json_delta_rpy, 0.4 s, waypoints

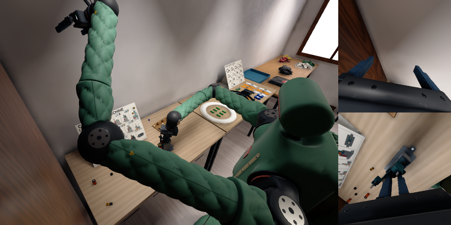R 626 -126 132, 20 6 -98, -81 -54 -20, 16. L 1008 76 788, 87 18 -47, 7 -97 -24, 110. Base. Camera 297 570 950, 33 -73 -60, -89 -46 6

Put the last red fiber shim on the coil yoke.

{"right": {"position": {"x": 1.7, "y": -1.9, "z": -4.5}, "rotation": {"roll": 0.2, "pitch": 0.5, "yaw": 0.0}, "grip": 0.13}, "left": {"position": {"x": -0.1, "y": -0.3, "z": 0.1}, "rotation": {"roll": -0.1, "pitch": 0.0, "yaw": 0.0}}}
